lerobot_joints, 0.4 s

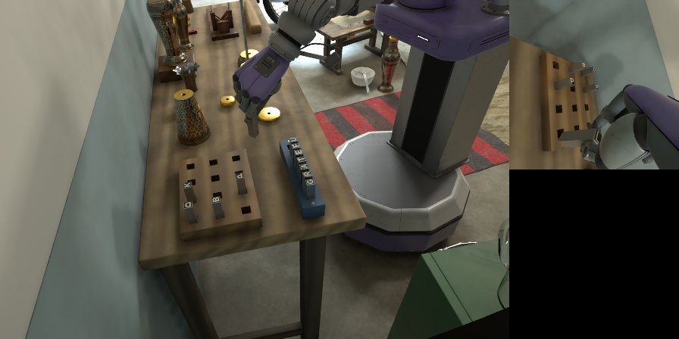R joints -23 95 119 -22 -57 -3, 730 216 140, 16 -37 -91, 92 40 0, 0, tips 15 37 122, 16 62 122, 7 32 72, -8 28 66, -17 31 57. Torso joints 578. Base. Camera 970 783 564, -27 -67 -69, -89 45 -9
{"j1.pos": -22.8, "j2.pos": 95.0, "j3.pos": 119.0, "j4.pos": -21.9, "j5.pos": -57.2, "j6.pos": -3.5, "grip.pos": 0, "thumb_x.pos": 15.2, "thumb_y.pos": 37.1, "thumb_z.pos": 121.6, "index_x.pos": 16.4, "index_y.pos": 62.4, "index_z.pos": 122.2, "middle_x.pos": 6.8, "middle_y.pos": 31.6, "middle_z.pos": 72.3, "ring_x.pos": -7.9, "ring_y.pos": 27.9, "ring_z.pos": 65.7, "little_x.pos": -16.9, "little_y.pos": 31.0, "little_z.pos": 57.2, "t1.pos": 578.2, "forward.pos": 0.0, "left.pos": 0.0, "turn_left.pos": 0.0}

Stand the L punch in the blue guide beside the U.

{"j1.pos": -31.7, "j2.pos": 94.8, "j3.pos": 131.7, "j4.pos": -41.0, "j5.pos": -80.1, "j6.pos": 35.3, "grip.pos": 0, "thumb_x.pos": 17.5, "thumb_y.pos": 56.9, "thumb_z.pos": 112.9, "index_x.pos": 19.0, "index_y.pos": 43.4, "index_z.pos": 116.1, "middle_x.pos": 6.8, "middle_y.pos": 32.2, "middle_z.pos": 70.7, "ring_x.pos": -7.9, "ring_y.pos": 29.0, "ring_z.pos": 63.6, "little_x.pos": -16.5, "little_y.pos": 31.2, "little_z.pos": 57.6, "t1.pos": 578.2, "forward.pos": 0.0, "left.pos": 0.1, "turn_left.pos": 0.0}
